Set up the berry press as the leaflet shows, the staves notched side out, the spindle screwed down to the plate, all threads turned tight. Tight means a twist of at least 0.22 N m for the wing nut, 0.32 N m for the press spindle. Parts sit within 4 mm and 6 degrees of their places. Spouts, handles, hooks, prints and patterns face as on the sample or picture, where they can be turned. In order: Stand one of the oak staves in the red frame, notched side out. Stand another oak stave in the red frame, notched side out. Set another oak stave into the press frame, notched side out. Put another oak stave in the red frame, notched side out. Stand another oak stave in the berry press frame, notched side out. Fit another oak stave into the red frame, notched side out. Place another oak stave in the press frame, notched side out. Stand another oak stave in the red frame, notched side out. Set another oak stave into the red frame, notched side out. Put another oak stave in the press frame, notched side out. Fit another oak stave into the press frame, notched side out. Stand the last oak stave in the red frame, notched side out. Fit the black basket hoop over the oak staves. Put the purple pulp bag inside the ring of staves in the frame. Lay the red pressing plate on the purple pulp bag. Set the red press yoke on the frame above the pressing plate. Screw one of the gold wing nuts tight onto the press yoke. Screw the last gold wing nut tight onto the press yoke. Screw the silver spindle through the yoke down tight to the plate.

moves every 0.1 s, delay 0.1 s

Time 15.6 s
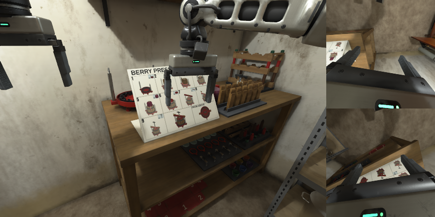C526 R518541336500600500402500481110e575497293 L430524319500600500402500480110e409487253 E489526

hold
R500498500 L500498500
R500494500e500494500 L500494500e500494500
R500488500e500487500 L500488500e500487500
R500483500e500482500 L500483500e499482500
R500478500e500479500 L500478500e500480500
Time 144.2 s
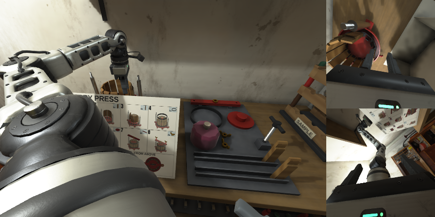C538 R516563255427489568459586470110e530606163 L464583382500600500508500400036e421536326 E557538

L564506485499502500500
L564506485500502500500
L563505485500502499500
L563505485500502499500
L563506484500502499500
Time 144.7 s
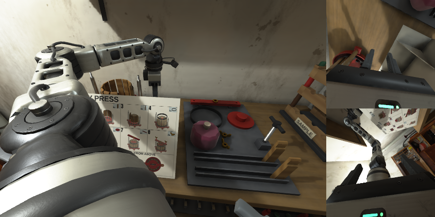C538 R516563255427489568459586470110e530606163 L498586374500600500505500400036e438533338 E557538

L563506484500503500500
L562505484e550496515
L562505483500502499500e551495512
L561505480500502499500e551496508
L560505475500502500500
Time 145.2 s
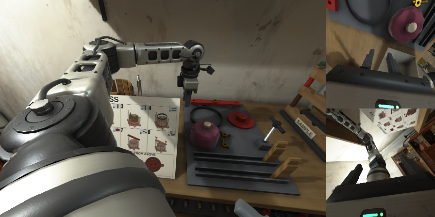C538 R516562255427489568459586470110e530607163 L532589364500600500500500400036e465531346 E557538

L557504470500502500500
L555503466500503499500
L552503462
L550503459500502500500
L548502457500502500500
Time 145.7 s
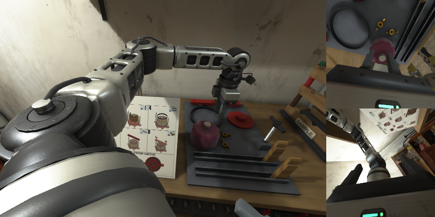C538 R516562255427489568459586470110e530607163 L562591346500600499496499400036e493532343 E557538

L546502455e547497482
Re501500500 L545501453500501499500
L544501452500502499500
L543501452500502499500
L542502453500502500500
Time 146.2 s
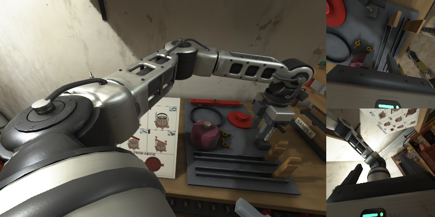C538 R516562255427489568459586470110e530607163 L587592321500600499493499400036e518531330 E557538

L539501457
L531501465500501500500
L519500478
L508500491
hold
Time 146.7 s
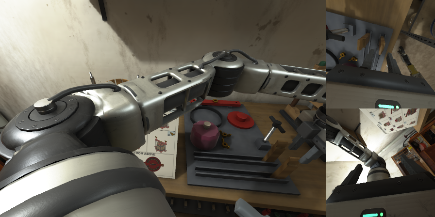C538 R516562255427489568459586470110e530607163 L602592303499600499491499400036e532532316 E557538

hold
hold
L500515501500501499500
L500531501501501499500
L500538500
